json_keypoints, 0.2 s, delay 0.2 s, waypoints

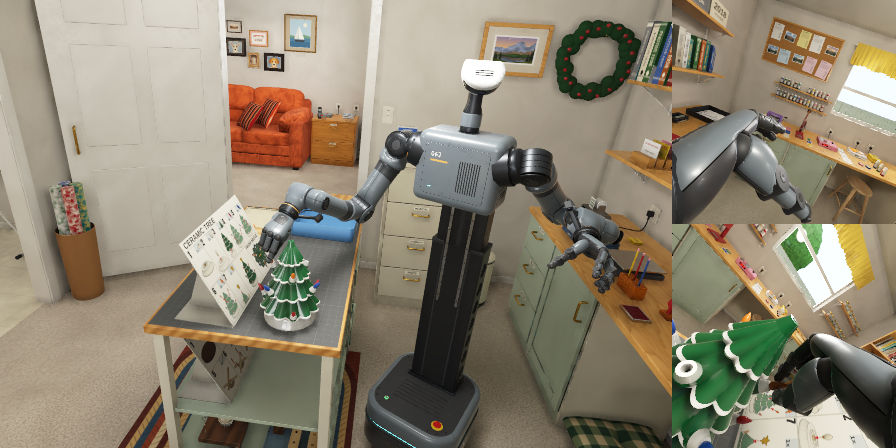R 617 -356 199, 33 -17 -93, 92 29 27, 3, tips 16 31 124, 24 56 126, 6 45 65, -13 42 58. L 369 420 339, 83 -33 -46, -47 -86 -22, 96, tips 17 13 122, 29 -106 123, 6 -107 125, -18 -107 121. Base. Camera 1453 450 836, -75 -51 -41, -58 81 5
{"right": {"points": [577.1, -335.2, 310.8, 606.3, -359.3, 196.3, 627.3, -352.6, 202.5], "thumb": [16.3, 31.1, 123.7], "index": [24.3, 56.3, 125.6], "middle": [5.6, 44.7, 65.3], "ring": [-13.5, 42.2, 58.3]}, "left": {"points": [269.9, 458.9, 393.7, 341.9, 369.8, 325.5, 395.8, 469.2, 351.5], "thumb": [16.8, 12.6, 122.0], "index": [29.1, -106.0, 123.5], "middle": [5.6, -106.9, 124.6], "ring": [-18.0, -107.0, 121.0]}, "base": [0.0, 0.0, 0.000]}

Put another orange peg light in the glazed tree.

{"right": {"points": [577.4, -335.4, 310.4, 605.3, -359.9, 195.5, 628.9, -352.4, 202.5], "thumb": [16.3, 29.1, 123.8], "index": [24.3, 59.3, 125.6], "middle": [5.6, 44.7, 65.4], "ring": [-13.2, 41.4, 59.0]}, "left": {"points": [270.1, 458.8, 393.7, 342.1, 369.8, 325.5, 396.0, 469.2, 351.4]}, "base": [-0.1, -0.1, -0.001]}
